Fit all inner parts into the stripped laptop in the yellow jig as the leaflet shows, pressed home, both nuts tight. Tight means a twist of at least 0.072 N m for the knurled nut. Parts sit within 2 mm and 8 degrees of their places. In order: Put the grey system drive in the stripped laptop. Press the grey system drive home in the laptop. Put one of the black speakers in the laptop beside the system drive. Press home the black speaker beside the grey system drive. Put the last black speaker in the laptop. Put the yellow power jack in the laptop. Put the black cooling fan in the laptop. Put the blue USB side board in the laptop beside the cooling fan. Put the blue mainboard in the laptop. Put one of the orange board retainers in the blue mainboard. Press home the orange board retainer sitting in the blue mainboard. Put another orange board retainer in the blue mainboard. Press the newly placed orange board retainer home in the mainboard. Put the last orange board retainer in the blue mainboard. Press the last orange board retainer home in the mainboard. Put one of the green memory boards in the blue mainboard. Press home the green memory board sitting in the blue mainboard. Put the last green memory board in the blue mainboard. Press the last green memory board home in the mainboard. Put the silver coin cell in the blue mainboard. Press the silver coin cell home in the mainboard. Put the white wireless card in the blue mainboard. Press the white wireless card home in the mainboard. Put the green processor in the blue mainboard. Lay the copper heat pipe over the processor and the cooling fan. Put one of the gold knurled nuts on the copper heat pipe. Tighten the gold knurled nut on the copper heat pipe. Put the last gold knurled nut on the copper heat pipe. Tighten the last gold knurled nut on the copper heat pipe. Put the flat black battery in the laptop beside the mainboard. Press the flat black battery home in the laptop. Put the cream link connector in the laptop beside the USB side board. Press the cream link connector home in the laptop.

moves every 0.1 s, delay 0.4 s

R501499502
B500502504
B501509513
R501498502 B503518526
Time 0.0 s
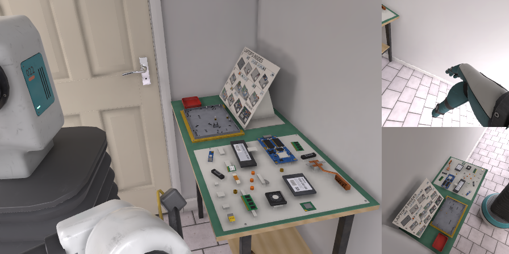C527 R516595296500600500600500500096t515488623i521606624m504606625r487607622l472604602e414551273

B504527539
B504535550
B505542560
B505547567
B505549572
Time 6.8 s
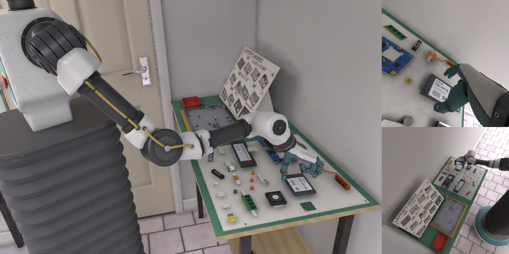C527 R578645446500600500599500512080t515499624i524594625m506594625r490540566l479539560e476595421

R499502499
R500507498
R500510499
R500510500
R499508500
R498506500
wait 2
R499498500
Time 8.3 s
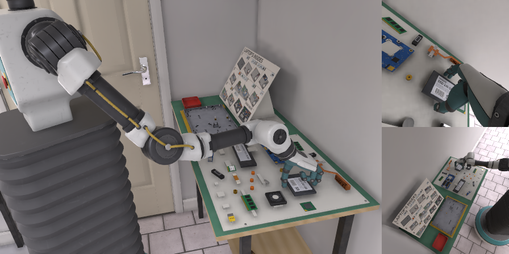C527 R578651445500600500599500512069t515505624i524588625m506589626r490540566l479539560e476595423

Ri500492500m500492499r500500497
Rt500517499i500488500m500489499r500500497l501500497
Rt500517499
Rr500500497
Rt501518499i499490500r500500497l500500498
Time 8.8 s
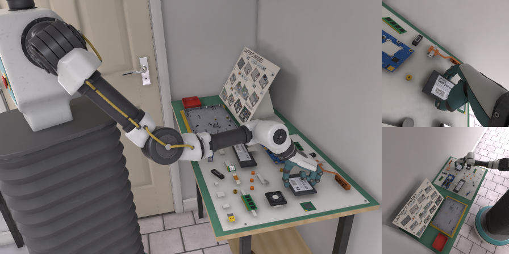C527 R578651445500600500599500512065t515508624i523588625m506588625r490540563l479539557e476595423

hold
hold
Rr500501498l500501498
hold
hold
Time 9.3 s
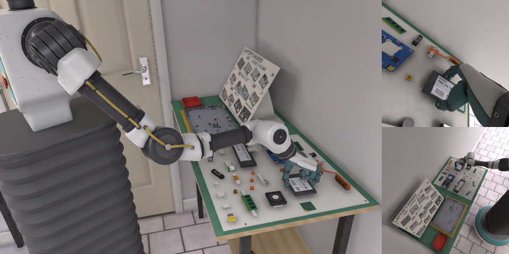C527 R578651446500600500599500512065t515507624i524587625m507587625r490540559l479539553e476595423

R498491500r499501499l500501499
R498483501
R494475504500501500500
R488470509500502500500m499491499r500502499l500501500
R477475520500504500500
R465486530500507500500
R456495538500509500500
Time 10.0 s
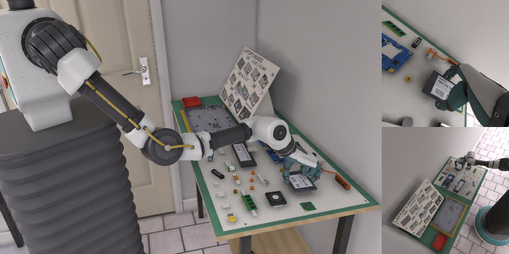C527 R577646446500600500599500511065t515507624i524587625m507587625r490541557l478541551e475596421

R453497542500509500500
R454498541500509500500
R458499537500508501500
R465499530500507501500
R473499524500505500500
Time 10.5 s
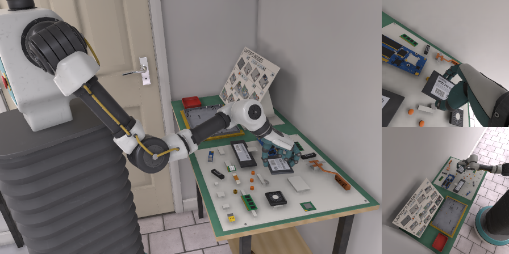C527 R559639462501600500600499499065t515507624i523587625m506587625r490543556l478542551e462604428

R482499516500503500500
R488499510500502501500
hold
hold
hold
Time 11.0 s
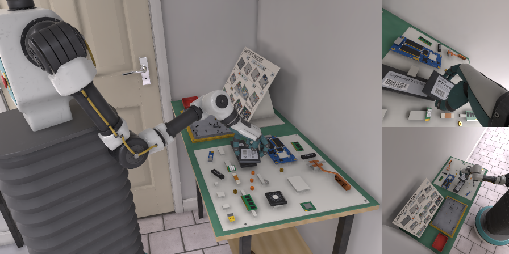C527 R542639476501600500599499487065t515507624i523587625m506587625r490543556l478542551e447608442

hold
hold
R499499501
hold
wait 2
B501503504
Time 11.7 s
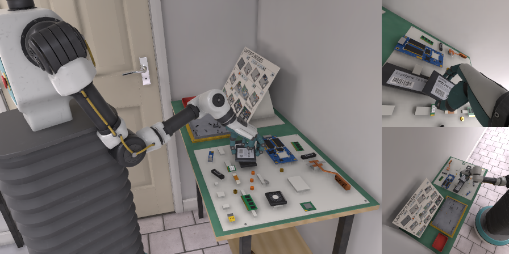C527 R540639477500600500599500486065t515507624i523587625m506587625r490543556l478542551e447608444

B502512517
R498498502 B503524534
R497498505499500499500 B505535550
B506543560
B506546563
B505544561
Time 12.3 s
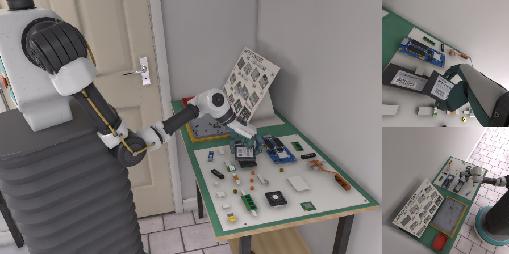C527 R539640484499600501599501490065t515507624i523587625m506587625r490543556l478542551e445608451

B505538554
B504528541
B502516523
hold
hold
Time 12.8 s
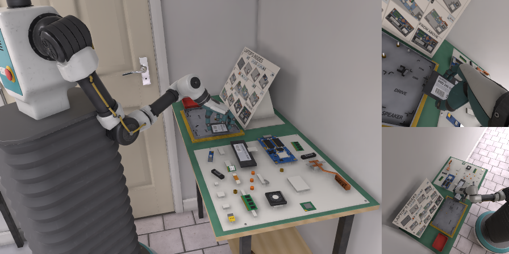C527 R516639536500600500599500512065t515507624i523587625m506587625r490543556l478542551e433608481

hold
hold
hold
hold
hold
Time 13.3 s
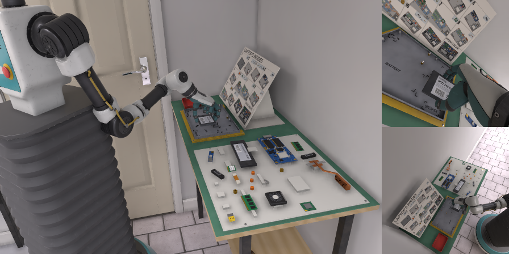C527 R510639546500600500598500518065t515507624i523587625m506587625r490543556l478542551e430608486

hold
hold
hold
hold
R498498501
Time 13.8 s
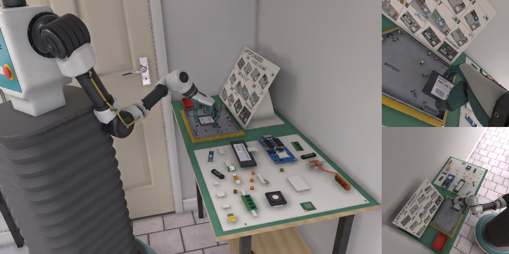C527 R509639547500600500598500518065t515507624i523587625m506587625r490543556l478542551e430608486

hold
hold
hold
R498504500
R497510501
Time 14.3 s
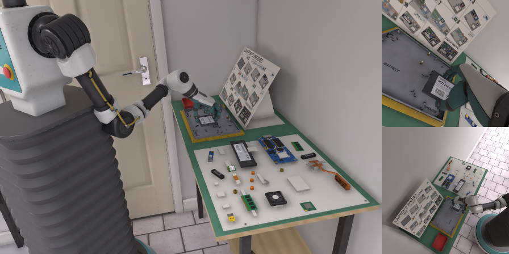C527 R509639547500600500598500518065t515507624i523587625m506587625r490543556l478542551e430608487

R496516501501500500500
R497518501
R497515501501500501500
R498510501
R498504501
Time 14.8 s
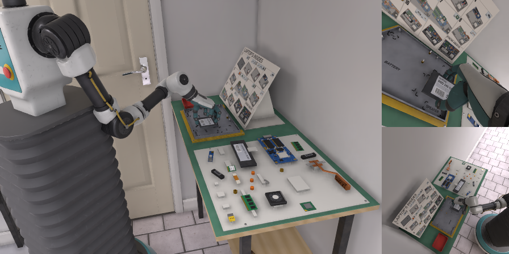C527 R509644547500600501598500518065t515507624i523587625m506587625r490543556l478542551e429608486

hold
hold
R499498500
hold
hold
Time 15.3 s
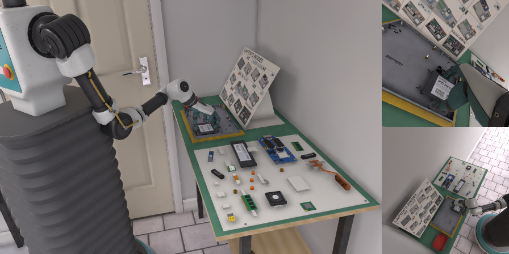C527 R508649548499600501598501518065t515507624i523587625m506587625r490543556l478542551e428608485

hold
R500500500
R500502499501499500500
R500503500
R499502500500500500500
R499500500
R499499500t500514499i500493500m500494500
Rt500505500i500498500m500498500
Rt500499500i500501500m500501500
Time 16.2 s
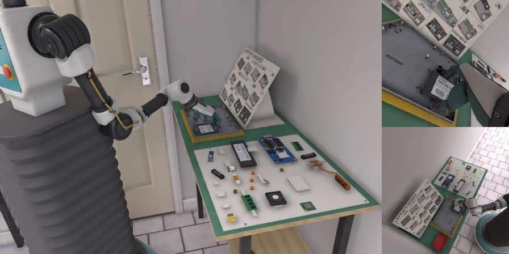C527 R508651548499600502598501518065t515507624i523587625m506587625r490543556l478542551e429609484

Rt500497500i500503500m500503500
Rt500496500i500505500m500505500
hold
Ri500502500
Rm500502500
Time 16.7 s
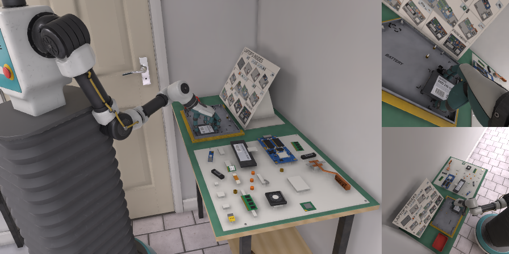C527 R508651548499600502598501518068t515505624i523588625m506588625r490543556l478542551e429609485

Rt500499500m500502500
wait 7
R499495500
R499490500m499501500
R499489500m500499500r500499502l500499501
R499490501t500506500i500494500m500494500r500497510l501497508
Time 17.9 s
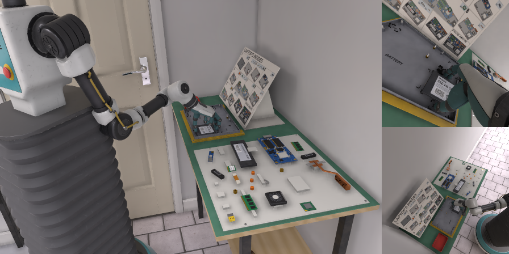C527 R508651548499600502598501518076t515501624i524592625m506593625r490543556l478542551e429609485

R499494501499500500500t500512500i500488500m501488500
R499497501498500499500t500512500i500488500m500488500
Rt500511500i500490500m500488500
R499498500t500504500i500498500m500498500
Ri500497500m500496500
